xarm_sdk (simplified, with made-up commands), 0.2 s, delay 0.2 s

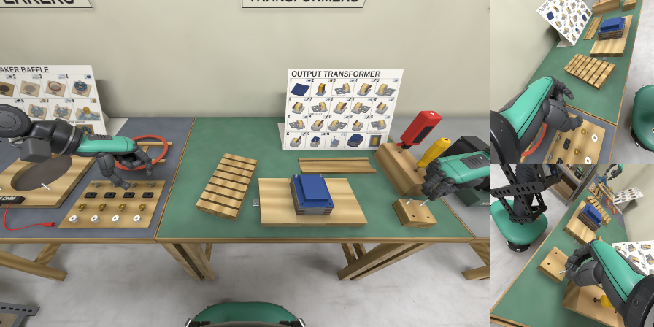R 401 -525 89, 1 0 -100, 0 100 0, 1, tips 15 39 125, 24 55 125, 6 55 125, -9 40 63, -22 39 57. L 401 264 165, -12 -12 -99, -71 70 1, 26, tips 15 -18 125, 15 -75 126, 6 -43 74, -10 -40 66, -22 -39 60. Base. Head 0 42. Camera 121 0 516, 68 0 -73, 0 -100 0
right.set_servo_cartesian([400.6, -525.5, 89.2, -179.9, 0.4, -180.0])
right.set_gripper_position(6)
right.move_thumb(14.7, 39.0, 124.7)
right.move_index(24.1, 54.9, 125.0)
right.move_middle(6.2, 54.5, 125.5)
right.move_ring(-9.5, 40.2, 63.2)
right.move_little(-21.5, 39.5, 57.4)
left.set_servo_cartesian([401.4, 264.1, 165.5, 179.6, -9.7, -134.7])
left.set_gripper_position(230)
left.move_thumb(15.5, -18.3, 124.5)
left.move_index(15.2, -75.2, 125.7)
left.move_middle(6.0, -43.2, 74.0)
left.move_ring(-9.7, -40.0, 65.7)
left.move_little(-21.5, -38.8, 59.6)
base.move(0.0, 0.0, 0.0)
head.move(-0.1, 42.0)

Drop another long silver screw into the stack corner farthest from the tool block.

right.set_servo_cartesian([401.3, -486.1, 136.9, -178.1, -1.0, -182.3])
right.set_gripper_position(0)
right.move_thumb(14.8, 41.1, 124.5)
right.move_index(23.2, 54.3, 124.8)
right.move_middle(6.1, 53.5, 125.0)
right.move_ring(-9.5, 40.6, 63.5)
right.move_little(-21.4, 39.5, 57.3)
left.set_servo_cartesian([401.5, 264.1, 165.5, 179.6, -9.7, -134.7])
left.set_gripper_position(229)
left.move_thumb(15.4, -18.5, 124.5)
left.move_index(15.1, -74.9, 125.7)
left.move_middle(5.8, -43.0, 73.9)
left.move_little(-21.4, -38.8, 59.6)
base.move(0.0, -0.2, 0.0)
